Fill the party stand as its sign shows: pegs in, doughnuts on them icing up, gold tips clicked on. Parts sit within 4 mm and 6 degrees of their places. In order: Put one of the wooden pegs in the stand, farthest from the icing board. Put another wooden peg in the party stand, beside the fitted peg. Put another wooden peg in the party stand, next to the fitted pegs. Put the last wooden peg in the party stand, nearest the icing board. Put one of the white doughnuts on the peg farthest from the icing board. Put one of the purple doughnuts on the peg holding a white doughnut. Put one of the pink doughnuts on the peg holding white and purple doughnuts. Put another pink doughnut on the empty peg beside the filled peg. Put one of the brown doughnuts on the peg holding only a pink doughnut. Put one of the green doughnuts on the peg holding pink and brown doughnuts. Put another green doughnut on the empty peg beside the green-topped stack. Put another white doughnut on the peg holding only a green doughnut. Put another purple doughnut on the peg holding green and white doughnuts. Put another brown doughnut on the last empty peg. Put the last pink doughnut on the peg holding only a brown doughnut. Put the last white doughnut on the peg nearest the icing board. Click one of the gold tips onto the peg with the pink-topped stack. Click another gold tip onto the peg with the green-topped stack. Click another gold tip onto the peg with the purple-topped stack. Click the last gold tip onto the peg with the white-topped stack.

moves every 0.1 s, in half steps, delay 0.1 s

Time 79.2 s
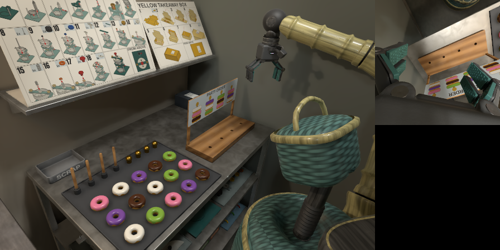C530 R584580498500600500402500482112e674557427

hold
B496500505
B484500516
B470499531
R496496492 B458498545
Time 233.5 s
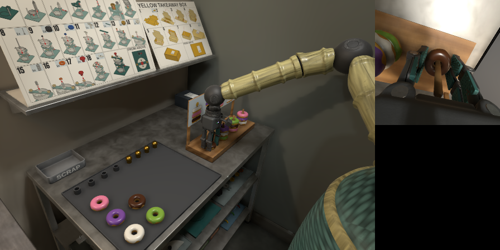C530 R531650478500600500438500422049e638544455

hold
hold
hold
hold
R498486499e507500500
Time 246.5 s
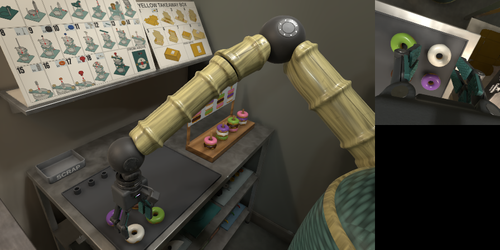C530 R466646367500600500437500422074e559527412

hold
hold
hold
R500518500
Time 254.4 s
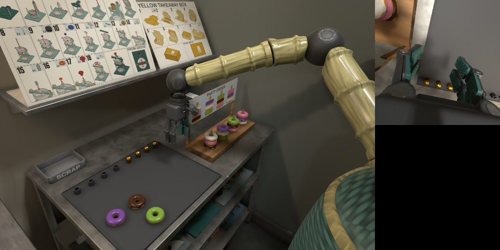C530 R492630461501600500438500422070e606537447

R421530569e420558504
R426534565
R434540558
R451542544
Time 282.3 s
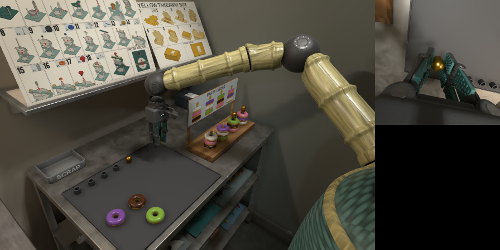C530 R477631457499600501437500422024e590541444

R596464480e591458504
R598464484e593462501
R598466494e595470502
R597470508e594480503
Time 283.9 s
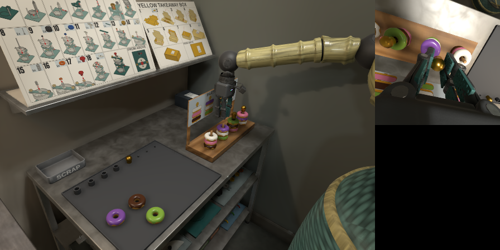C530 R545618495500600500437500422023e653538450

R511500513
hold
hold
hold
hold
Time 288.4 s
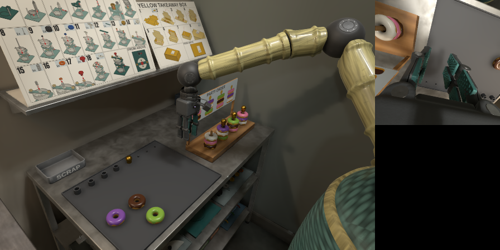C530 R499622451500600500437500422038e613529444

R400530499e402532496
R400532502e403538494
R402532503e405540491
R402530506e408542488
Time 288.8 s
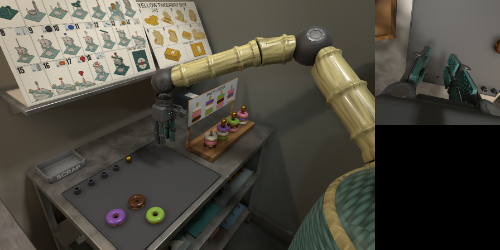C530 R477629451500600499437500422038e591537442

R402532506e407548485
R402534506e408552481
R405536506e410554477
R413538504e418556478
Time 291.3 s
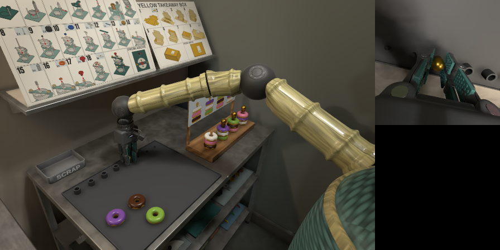C530 R444654453500600500437500422024e558562436

R500496500
R500480500
R503460500e508482499
R520440500e526466504
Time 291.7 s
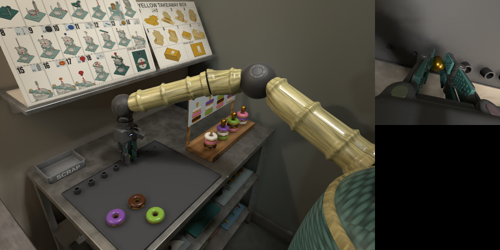C530 R444651453500600500437500422023e558561436

R541428498e546448511
R568430497e570438519
R588446497e584438524
R598458497e593442525
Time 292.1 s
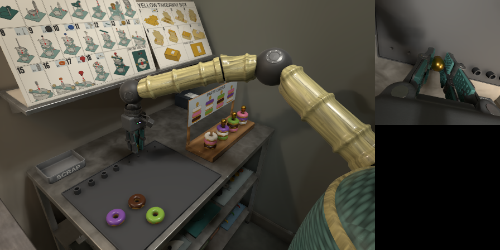C530 R456637453499600501437500422023e569550438

R601462496e595446522
R602466495e596454517
R604466496e596458514
R603466498e596460510
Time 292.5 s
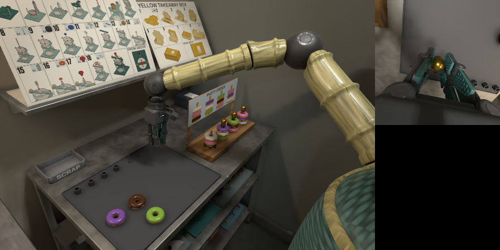C530 R481628451499600501437500422023e596536443

R602466499e597464508
R603468505e599472507
R601470514e600478505
R599476530e596488507
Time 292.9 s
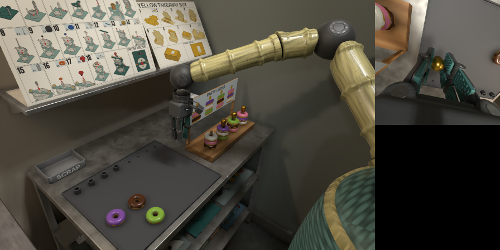C530 R500622452499600500437500422023e612530444

R594480548e592498509
R584490565e579510513
R571496576e567516513
R563500577e555518512
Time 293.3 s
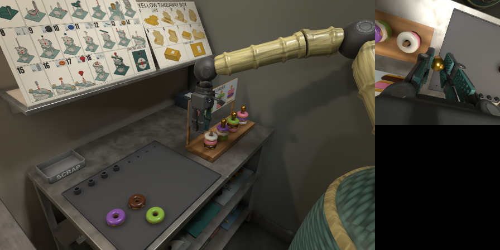C530 R520618463499600500437499422023e633529446

R555500571e545518510
R539500555e531514508
R524500535
R511500515
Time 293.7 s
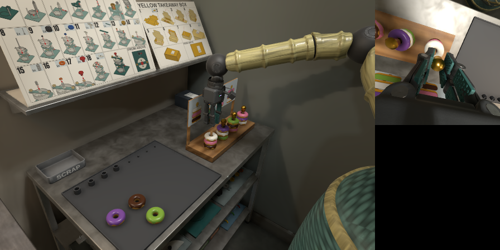C530 R531618477499600499437499422023e644533448

hold
hold
hold
R498516499
R498532496
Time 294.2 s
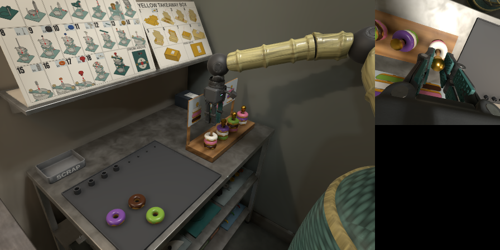C530 R532618478500600500437500422023e645533448

R500536497
R498528499e499514509
R498524499
R501524498
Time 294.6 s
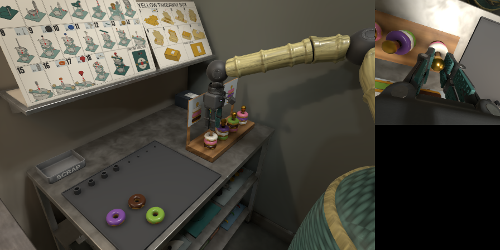C530 R531626478500600500437500422023e643536450

R501526498
R501530498
R500538500
R500542500
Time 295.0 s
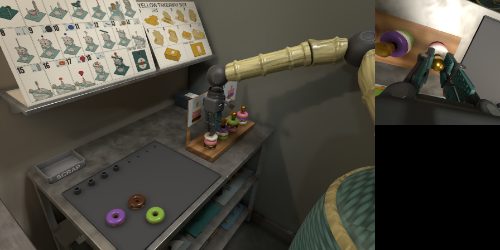C530 R531629478499600500437500422023e643537451

R500540500
R502530501
R502518501e501512506
R502504501e505508504
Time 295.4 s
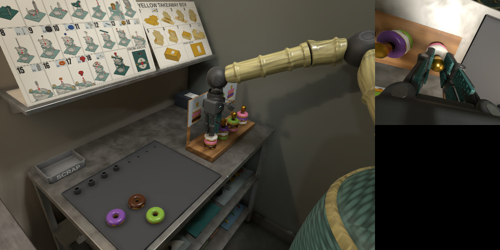C530 R531631477499600500437500422023e643537451

R502502501
hold
R500500500
hold
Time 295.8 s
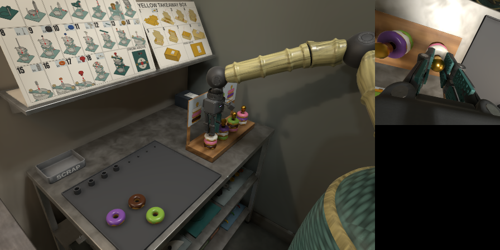C530 R531631478500600500437500422023e643538451

R500502500500500500515
hold
hold
hold
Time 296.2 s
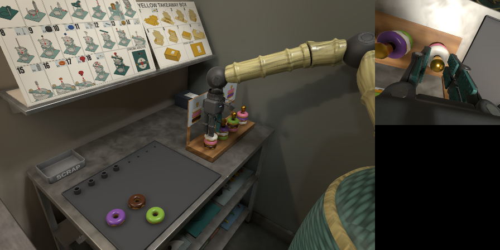C530 R531631478500600500437500422038e643538451

R500494500
R500478500
R501460498
R506448492
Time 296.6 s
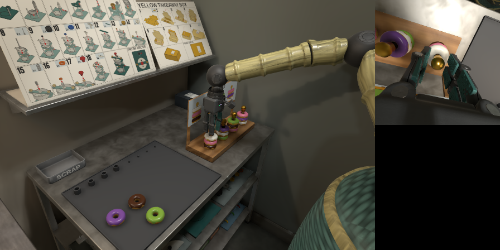C530 R532628478500600500437500422038e643537451

R516448484e522482486
R538452468e547482482
R557458455e566480476
R565466448e572482475
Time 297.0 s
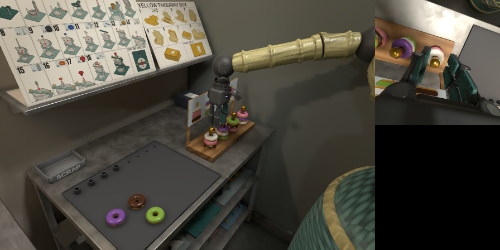C530 R538617473499600500437500422038e650532447

R559476452e565488478
R545486466e548494485
R529492477
R514496488
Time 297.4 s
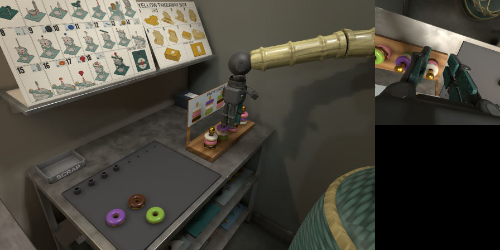C530 R549612463499600500437500422038e665529442

hold
hold
hold
hold
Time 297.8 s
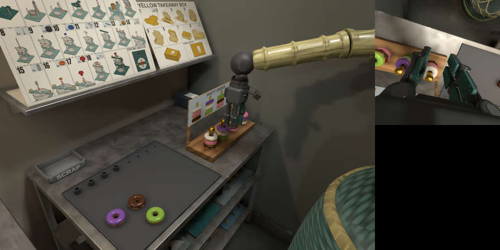C530 R550612463499600500437500422038e666529441

hold
hold
hold
hold
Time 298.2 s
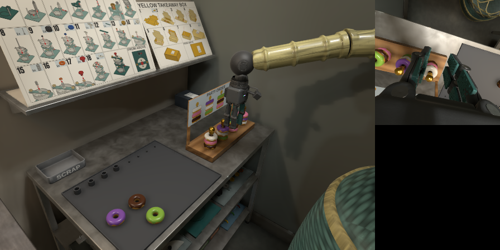C530 R550612463500600500437500422038e666529441

hold
hold
hold
hold
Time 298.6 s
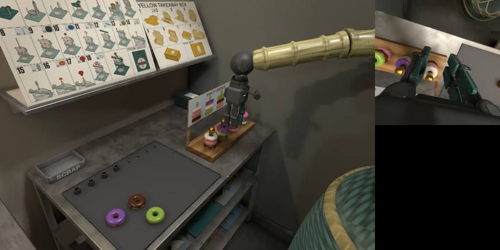C530 R550612463500600500437500422038e666529441

done
